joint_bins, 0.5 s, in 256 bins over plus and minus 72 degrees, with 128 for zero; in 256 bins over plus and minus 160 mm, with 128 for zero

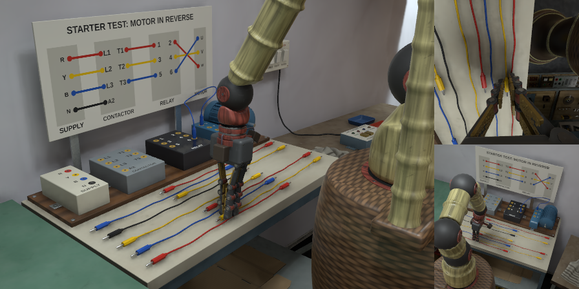R joints -10 -20 87 83 13 30 -93, 407 98 23, -1 11 -99, -100 -3 1, 11. Torso joints 300. Base. Camera -239 847 561, 63 -69 -35, -74 -67 -1

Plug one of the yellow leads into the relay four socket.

126 130 111 126 108 151 140 0 128 128 128 128
